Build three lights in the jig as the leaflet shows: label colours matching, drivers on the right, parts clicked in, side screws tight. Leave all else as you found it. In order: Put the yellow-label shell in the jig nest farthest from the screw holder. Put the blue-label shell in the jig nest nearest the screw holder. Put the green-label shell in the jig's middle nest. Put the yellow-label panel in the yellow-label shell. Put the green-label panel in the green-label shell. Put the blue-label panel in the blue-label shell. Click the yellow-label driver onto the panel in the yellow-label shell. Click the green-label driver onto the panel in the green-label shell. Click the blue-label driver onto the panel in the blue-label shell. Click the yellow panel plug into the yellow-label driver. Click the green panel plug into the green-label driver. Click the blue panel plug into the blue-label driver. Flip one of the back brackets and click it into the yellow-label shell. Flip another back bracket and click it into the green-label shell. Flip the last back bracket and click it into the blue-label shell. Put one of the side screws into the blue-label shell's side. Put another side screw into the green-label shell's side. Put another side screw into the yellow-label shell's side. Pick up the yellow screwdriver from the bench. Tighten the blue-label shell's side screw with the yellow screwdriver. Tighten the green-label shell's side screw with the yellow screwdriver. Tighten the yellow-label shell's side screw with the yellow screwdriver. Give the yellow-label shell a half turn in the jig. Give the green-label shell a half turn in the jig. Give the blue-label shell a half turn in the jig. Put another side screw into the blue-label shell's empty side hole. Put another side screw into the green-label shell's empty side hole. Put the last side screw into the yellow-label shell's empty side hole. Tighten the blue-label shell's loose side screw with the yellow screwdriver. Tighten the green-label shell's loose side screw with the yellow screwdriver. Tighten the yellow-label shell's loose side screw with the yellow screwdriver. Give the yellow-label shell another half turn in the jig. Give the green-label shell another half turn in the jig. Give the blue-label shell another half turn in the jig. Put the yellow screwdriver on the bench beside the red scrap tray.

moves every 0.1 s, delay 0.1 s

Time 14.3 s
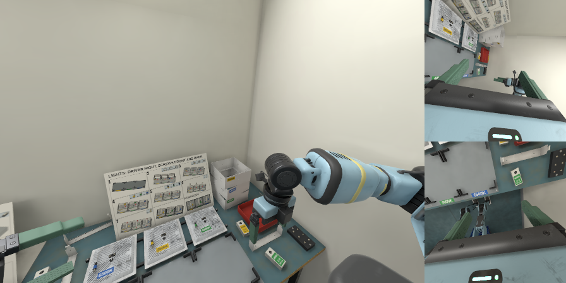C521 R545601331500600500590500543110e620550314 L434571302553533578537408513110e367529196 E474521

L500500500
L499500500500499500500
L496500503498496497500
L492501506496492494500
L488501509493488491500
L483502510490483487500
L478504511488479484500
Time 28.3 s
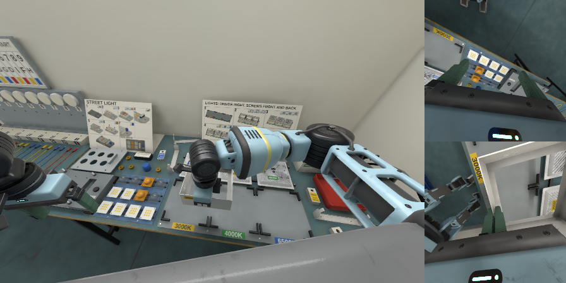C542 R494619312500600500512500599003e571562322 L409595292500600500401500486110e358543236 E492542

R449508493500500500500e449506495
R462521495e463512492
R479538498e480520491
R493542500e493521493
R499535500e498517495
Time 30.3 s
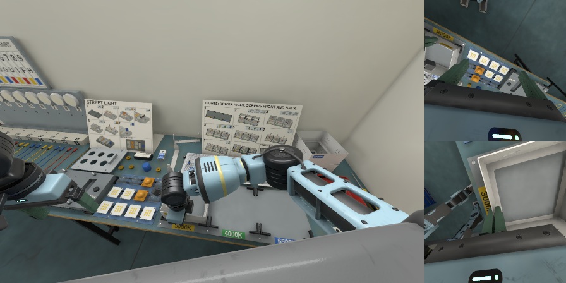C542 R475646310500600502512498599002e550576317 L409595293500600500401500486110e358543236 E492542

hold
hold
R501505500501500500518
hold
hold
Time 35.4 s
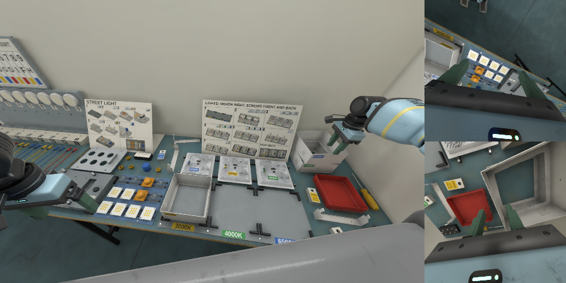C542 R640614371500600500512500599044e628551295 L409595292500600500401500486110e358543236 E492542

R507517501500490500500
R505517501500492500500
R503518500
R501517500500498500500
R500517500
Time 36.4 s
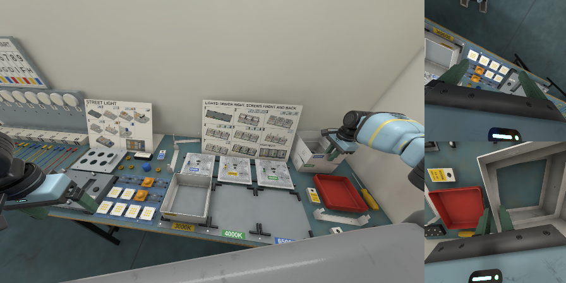C542 R643628371500600500497500600020e625558298 L409595292500600500401500486110e358543235 E492542

hold
R500500500500500500500
hold
hold
hold
R499485495
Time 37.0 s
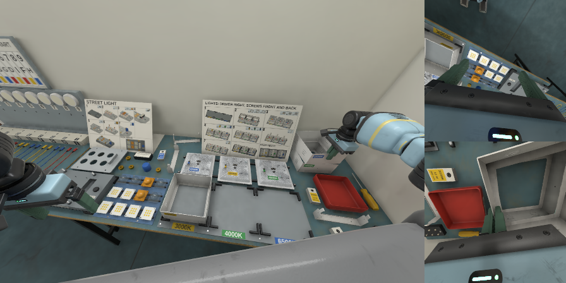C542 R643629371501600500497500600003e625557298 L409595292500600500401500486110e358543235 E492542

R498473488500501500500e519482482
R496476476501503500500
R492489462501504500500
R491496454501504501500
R489498450501504501500
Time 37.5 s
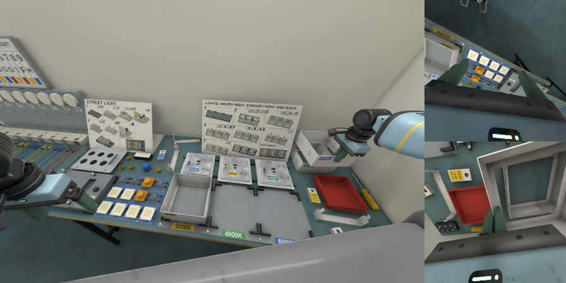C542 R640621358501600500502500600003e635551285 L409595292500600500401500486110e358543235 E492542

R489499448500505500500
R489499447500505500500
R490499453500504501500
R492498463501504501500
R495499477
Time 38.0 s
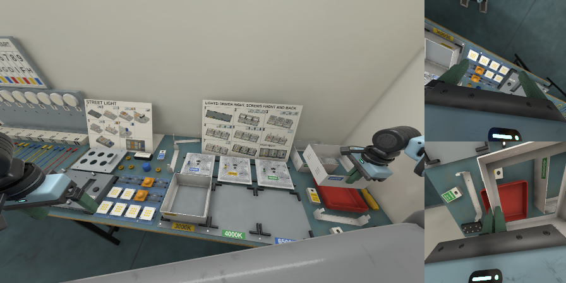C542 R634621330500600500511500599003e647547256 L409595292500600500401500486110e358543235 E492542

hold
R500499500500500500500
hold
hold
R499499500502500500500 B499501494
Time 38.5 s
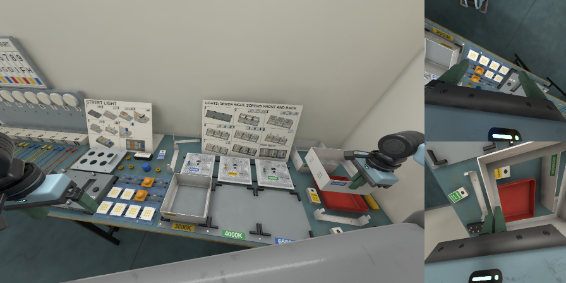C542 R634621327500600499512501599003e647546254 L409595292500600500401500486110e358543235 E492542

B498504480
B496509462
B494512448
B493514440
B494514440
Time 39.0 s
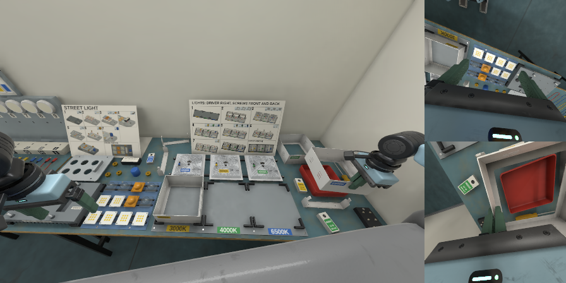C542 R634621327500600500512500599003e648546254 L409595292500600500401500486110e358543235 E492542

B495512447
B496508460
B497504479
hold
hold
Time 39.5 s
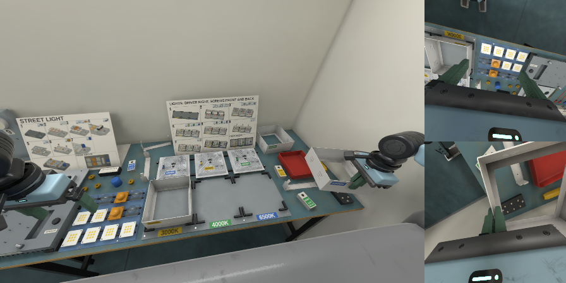C542 R634621327500600500512500599003e648546254 L409595292500600500401500486110e358543235 E492542

hold
hold
hold
hold
hold
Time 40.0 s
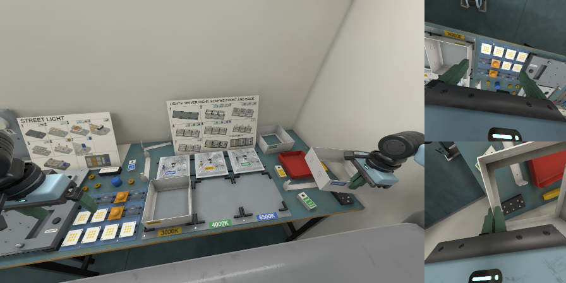C542 R634621327500600500512500599003e647546254 L409595292500600500401500486110e358543235 E492542

hold
R485499499501498500500
R469499497501497500500
R457499496501496500500
R452499496500495500500
R450499496500494500500
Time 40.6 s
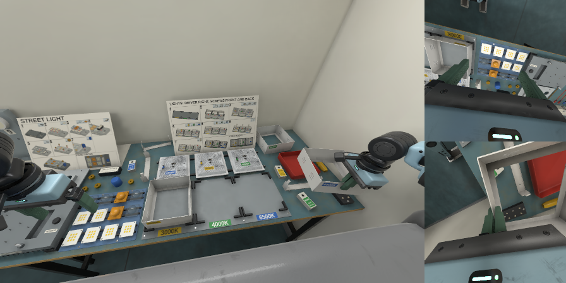C542 R623621326500600500508500600003e647547256 L409595292500600500401500486110e358543235 E492542

R449499496501494500500
R449498496501495500500
R449499496501495501500
R449499496500494501500
R450499495500494501500e487506531
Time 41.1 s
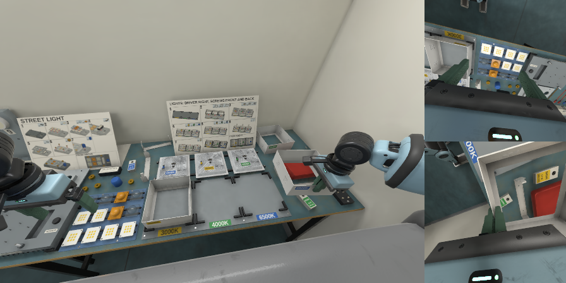C542 R595621324500600501498499600003e644550267 L409595292500600500401500486110e358543235 E492542

R450499496501495500500e484505534
R450499496501495500500
R449502496501494501500
R453507496501495501500
R470523497500497501500
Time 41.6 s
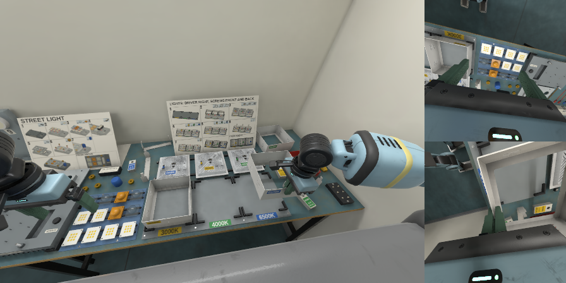C542 R565622322500600500487500599003e632556290 L409595292500600500401500486110e358543236 E492542

R487538499
R497538500
R500529500e496509503
R501515500
hold
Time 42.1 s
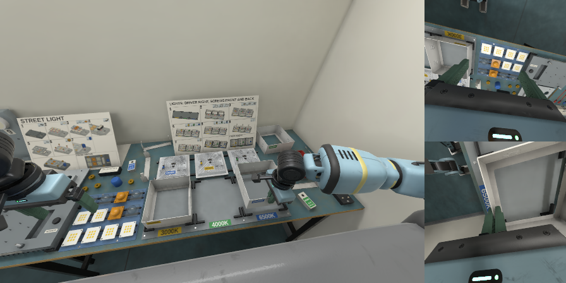C542 R559637321500600499485501599003e628562293 L409594292500600500401500486110e358543235 E492542

hold
hold
hold
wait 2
R499499501
hold
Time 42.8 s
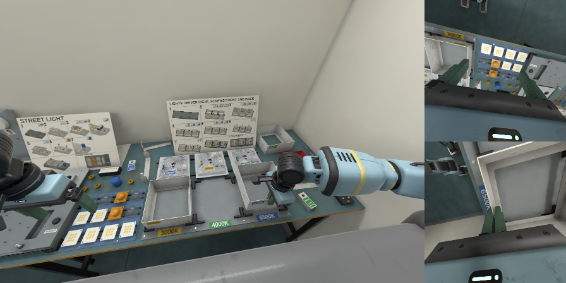C542 R560638321500600500485500599003e628562293 L409594292500600500401500486110e358543235 E492542

hold
R500499501
hold
R500501500502500500500
R500507497
R501513494503499500500
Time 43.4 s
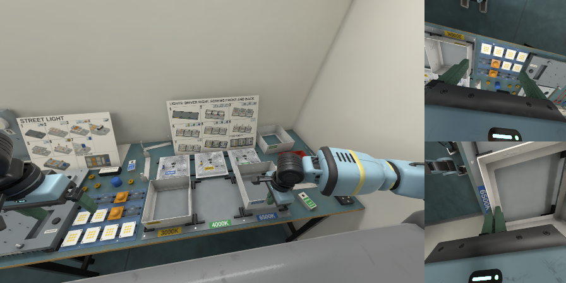C542 R559639321500600501485499599003e628562293 L409594292500600500401500486110e358543235 E492542

R501514496
R501512498
R500510500
R500509500
R500505500
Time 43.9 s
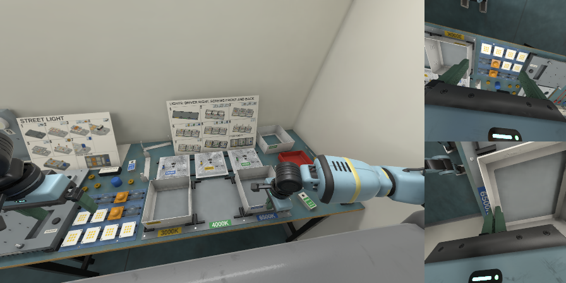C542 R560646319500600502484498599002e628565292 L409594292500600500401500486110e358543235 E492542

hold
hold
R500504500
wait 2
R500505500500500500518
hold
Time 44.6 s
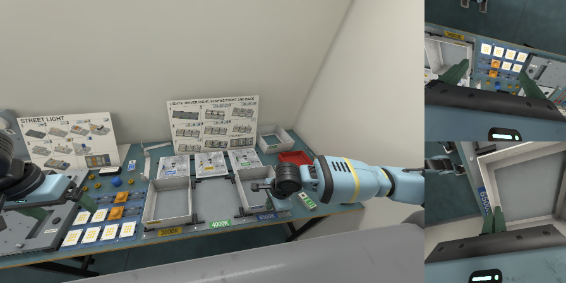C542 R560646320500600502484498599003e628565292 L409595292500600500401500486110e358543235 E492542

hold
R500499500
R500493500
R500484500
R500475500
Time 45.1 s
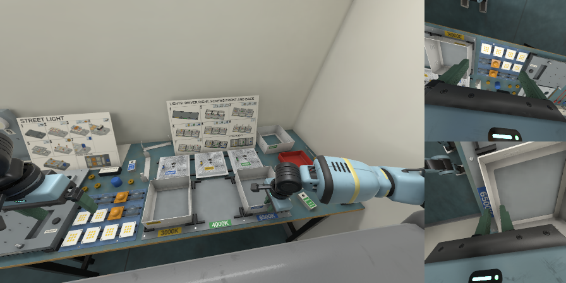C542 R560645319500600502484498599021e628565292 L409594292500600500401500486110e358543235 E492542

R501469500
R500469500
R500476499
R500485500
R500494500
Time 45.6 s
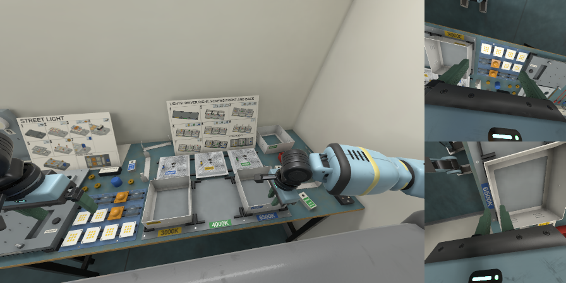C542 R560631319500600502485498599021e630560291 L409594292500600500401500486110e358543235 E492542

hold
R500500500
hold
B501499505
B503495518
B506490536
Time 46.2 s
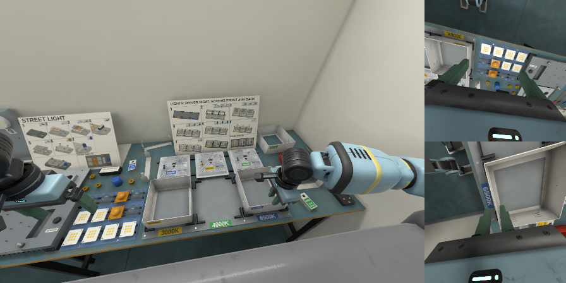C542 R560630319500600502485498599021e631559290 L410594292500600500401500486110e358543236 E492542

B508486551
B510484559
B510484559
B509486552
B506490539
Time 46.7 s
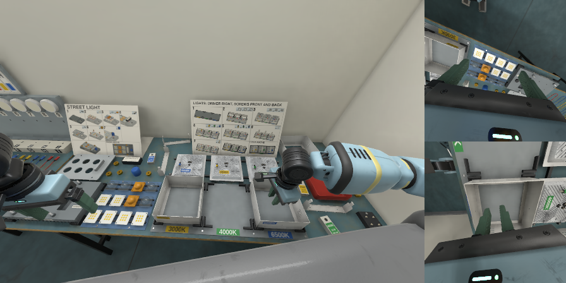C542 R560630319500600502485498599021e630559288 L409594292500600500401500486110e357543237 E492542

B503494521
hold
hold
hold
hold
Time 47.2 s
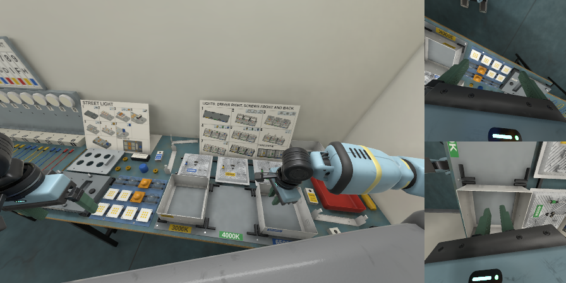C542 R560630319500600502485498599021e630559291 L409594292500600500401500486110e358543235 E492542

hold
hold
hold
R502500501500500500524
R515500506500502500500
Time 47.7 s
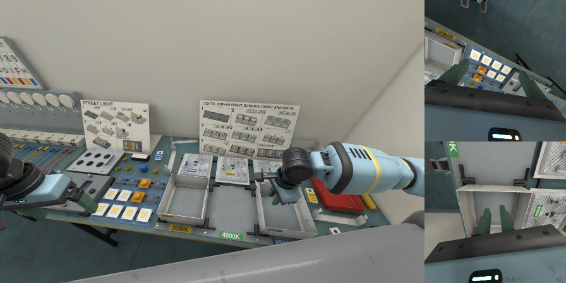C542 R560630319500600502485498599021e630559291 L409594292500600500401500486110e358543235 E492542

R530499512500503500500
R542499516500504500500
R548499518499506500500
R550499520499506500500
R550499520500505500500
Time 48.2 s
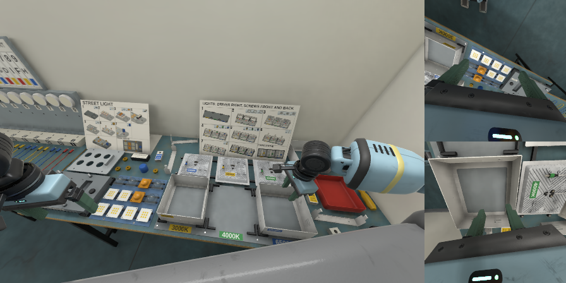C542 R579630327500600501492499600045e637556281 L409594292500600500401500486110e358543235 E492542

R550499520500506500500
R550499520500506500500
R550499520500506500500
R550499520499506499500
R548500523499505499500
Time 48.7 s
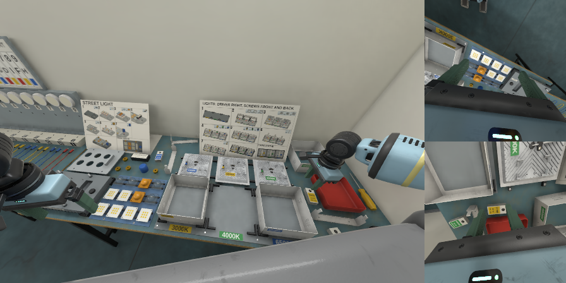C542 R607629338500600501503499600045e642553273 L409594292500600500401500486110e358543235 E492542

R545501527500504500500e496499509
R542502533500504500500
R537502538500503500500
R529506541500502500500
R523506543
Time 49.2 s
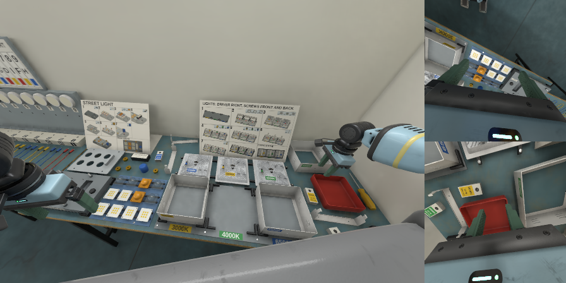C542 R629630355499600499510501599045e638554280 L409595292500600500401500486110e358543235 E492542

R516505538
R511505531
R506503519
R502501508
hold
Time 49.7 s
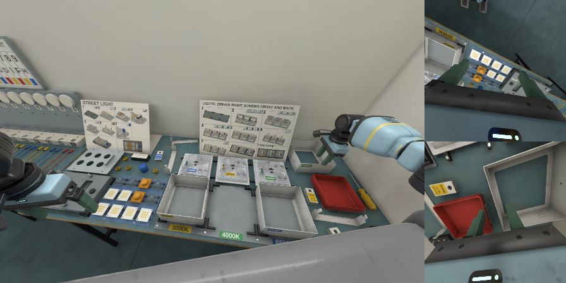C542 R637632371499600500511500599045e625559296 L409595292500600500401500486110e358543235 E492542

hold
hold
R502513499500498499476
R504524499500495499500
R503526500500496500500
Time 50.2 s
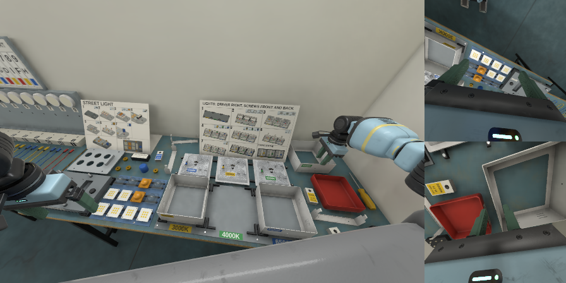C542 R637637371501600500507500600021e624562298 L409595292500600500401500486110e358543236 E492542

R501521501
R500520500
R500518499
R500510500
R500504500
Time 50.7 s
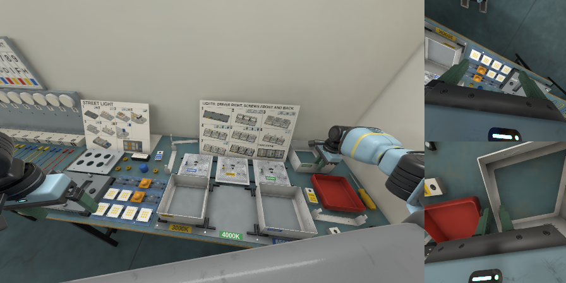C542 R638646371500600500506500600021e620567300 L409595292500600500401500486110e358543235 E492542

hold
R500500500500500500480
hold
hold
hold
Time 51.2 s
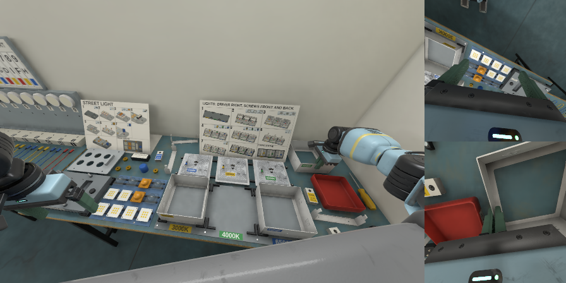C542 R638647371500600500506500600002e619567300 L409595292500600500401500486110e358543235 E492542

hold
hold
R500482500e509487496
R500464500e516477492
R500450501501500500500
R499447498
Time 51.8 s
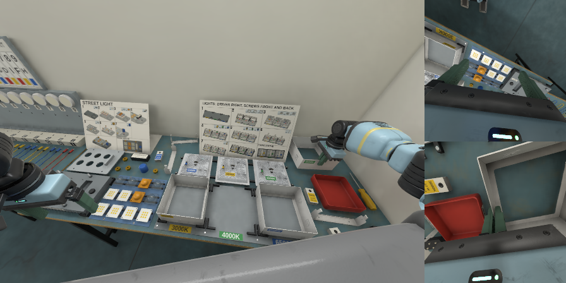C542 R637634371501600499506501600003e624560297 L409594292500600500401500486110e358543235 E492542

R496457485
R491472470501501500500
R488485457501502500500
R485493450500502501500
R482499447500502501500
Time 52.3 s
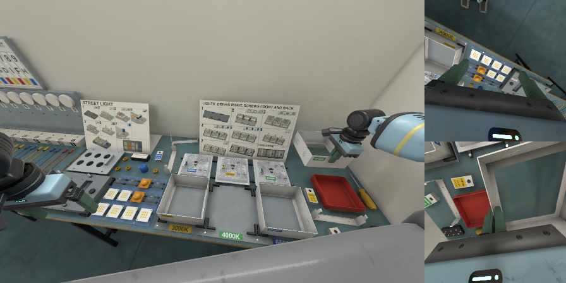C542 R633621356501600500508500600003e636553283 L409594292500600500401500486110e358543235 E492542

R478500449500502500500
R472499452500502500500
R465499456
R458500463500501501500
R452500471
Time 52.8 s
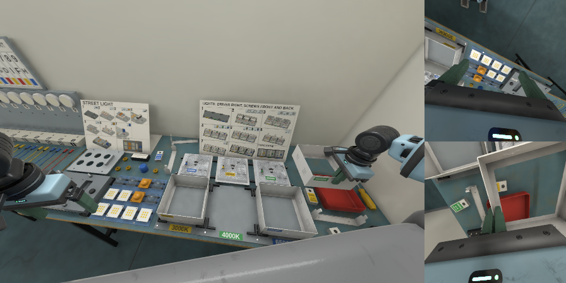C542 R619621331501600500511500599003e646548262 L409594292500600500401500486110e358543235 E492542

R448500478
R445500484
R444500486
R445500487e491506527
R445500487e488506532
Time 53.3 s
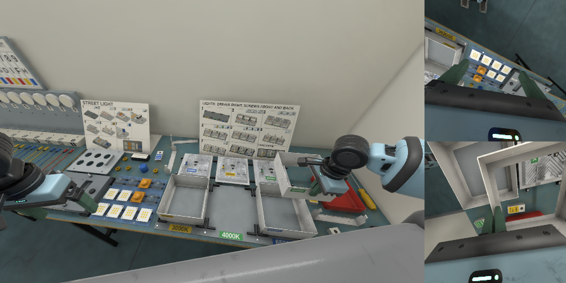C542 R590621320501600499512501599003e644550266 L409594292500600500401500486110e358543235 E492542

R445499487
R445500486
R445499487
R445500487
R445500487e464511543
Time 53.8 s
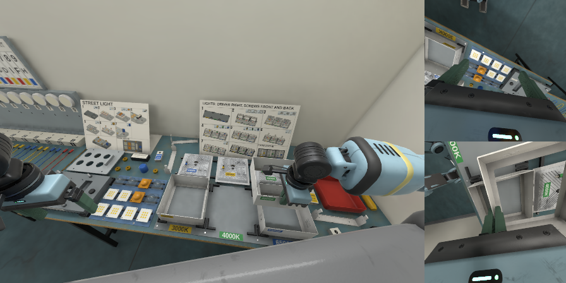C542 R560621312501600499512501599003e634555286 L409594292500600500401500486110e358543235 E492542

R445499487e458510542
R445499487e454512540
R445500487e449513537
R446501487501500501500e447513532
R459516491e459517519
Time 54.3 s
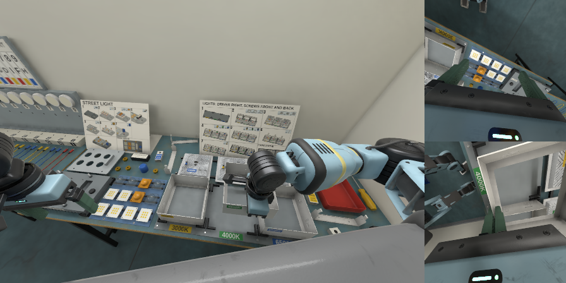C542 R531621305501600499512500599003e610562309 L409594292500600500401500486110e358543235 E492542

R476536494e476524505
R491542497e490523497
R498536499
R501521501
R501508501
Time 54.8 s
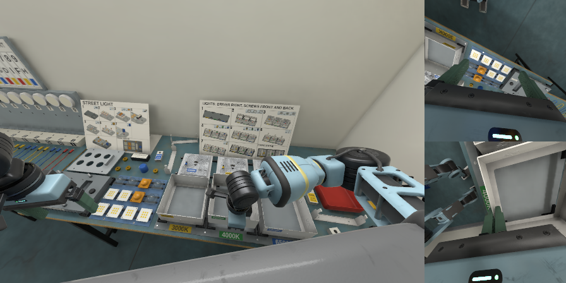C542 R521639303500600499511501599003e597573313 L409594292500600500401500486110e358543235 E492542

R501500501
hold
hold
hold
R501506498
R502513496
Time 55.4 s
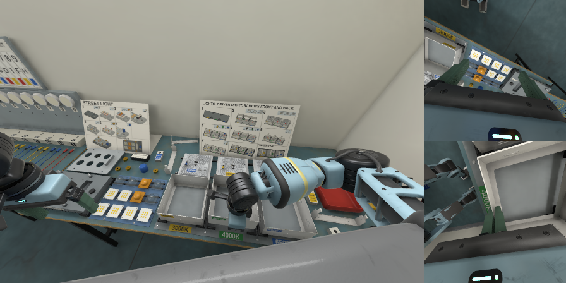C542 R521639303500600500511500599003e597574312 L409594292500600500401500486110e358543235 E492542

R502516496
R501513499
R500507500
hold
hold
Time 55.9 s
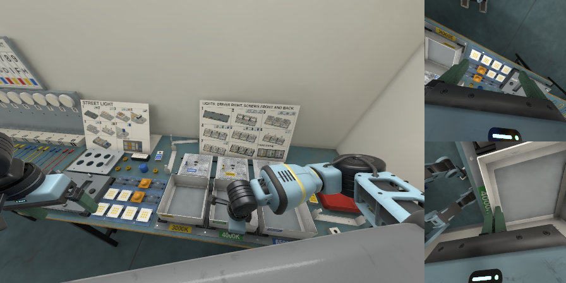C542 R522646302500600500511500599003e597577311 L409594292500600500401500486110e358543235 E492542

hold
R500501500
R500502500
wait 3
R500503500499500500518
hold
R500503500
hold
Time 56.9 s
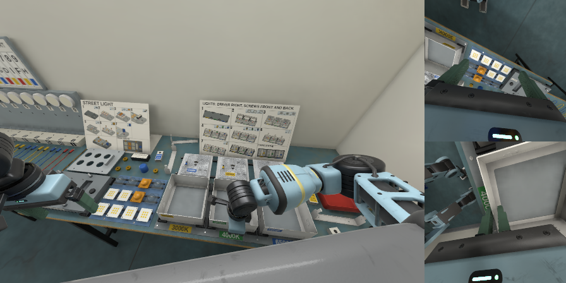C542 R522647302500600500511500599021e597578310 L409595292500600500401500486110e358543235 E492542

R500491500
R500475500
R500463504500502500520
R501459509500506500500
R502468517500510500500e505480505
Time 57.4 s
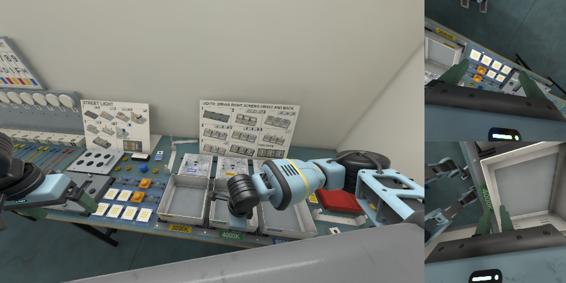C542 R522637303500600500512500599024e598574312 L409594292500600500401500486110e358543235 E492542

R503485525500515500500
R504497530500518500500
R504500531500519500500
R504500531500519500500
R503500530500518500500
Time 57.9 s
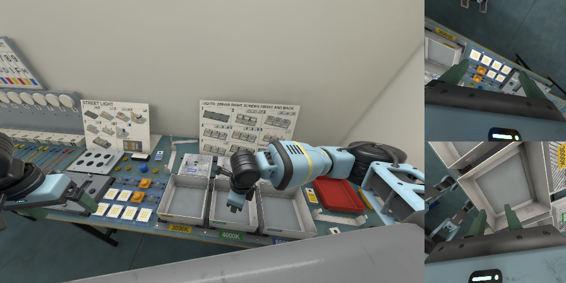C542 R524629316500600500539500592041e600568313 L409595292500600500401500486110e358543235 E492542

R503500530500518500500
R503500531500518500500
R504501531500519500500
R504500530500519500500
R503500530500518500500e495497504
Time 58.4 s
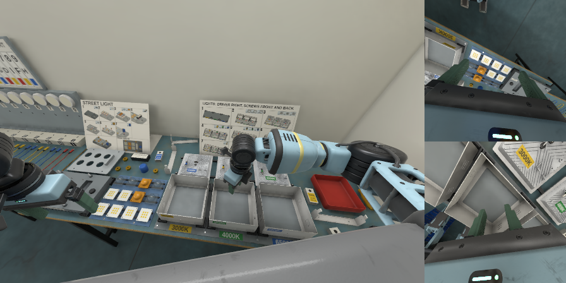C542 R525629333500600500569500573041e600568313 L409594292500600500401500486110e358543235 E492542

R503500531500518500500e493496505
R504500531501519500500
R504499530501519500500
R503500530500518500500
R503501530500518500500
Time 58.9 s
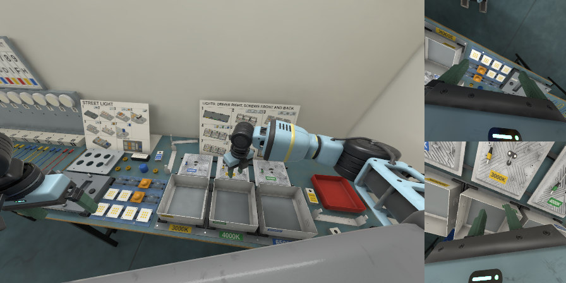C542 R527629349500600500590500544041e596567315 L409594292500600500401500486110e358543235 E492542

R503501530500518500500
R504500530500519499500
R504500530500519499500
R503501531501518500500
R503511528501516500500
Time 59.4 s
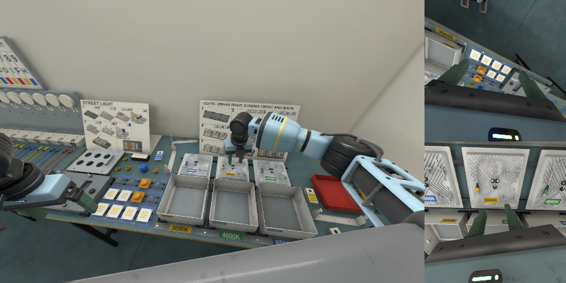C542 R529629367500600499600500507041e587567318 L409594292500600500401500486110e358543235 E492542

R503527524501514500500
R502537516500510500500e481513500
R501536507500505500500e486513499
R500526502e493510498
R500513499e498505498
